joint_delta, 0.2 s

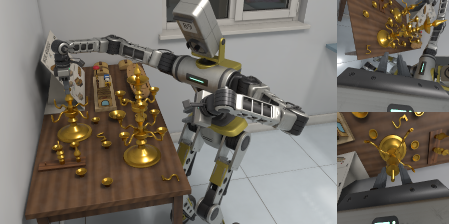R joints 122 68 -112 71 -82 101 -143, 444 -507 1027, 0 0 -100, 59 81 0, 33. L joints 96 61 -70 93 -39 88 -2, 409 185 1136, -12 -79 -61, -66 -39 64, 24. Torso joints 362. Base. Camera 1221 833 1743, -64 -58 -50, -67 75 -1

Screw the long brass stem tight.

R519497469500511490766467 L499500500500500499499500 B500500500
